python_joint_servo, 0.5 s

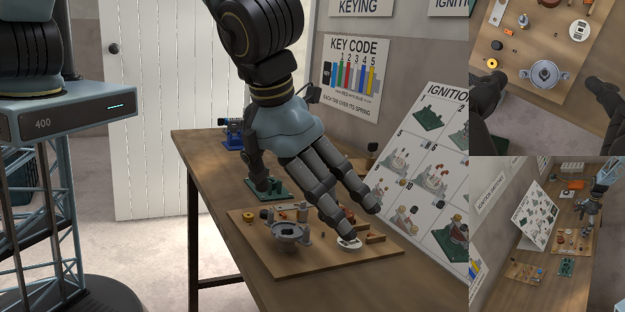R joints 19 33 12 110 22 37 -6, 703 -6 113, 10 32 -94, 94 -33 -1, 108, tips 0 -67 176, 30 125 157, 0 64 178, -30 125 157. Torso joints 469. Camera 887 -555 376, -44 83 -33, 88 48 3
arm.servo_j([0.325, 0.572, 0.218, 1.913, 0.378, 0.644, -0.105])
arm.gripper.move(0.108)
arm.move_thumb(0.000, -0.067, 0.176)
arm.move_index(0.030, 0.125, 0.157)
arm.move_middle(0.000, 0.064, 0.178)
arm.move_ring(-0.030, 0.125, 0.157)
torso.move(0.469)

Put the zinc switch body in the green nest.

arm.servo_j([0.333, 0.639, 0.230, 1.931, 0.391, 0.563, -0.139])
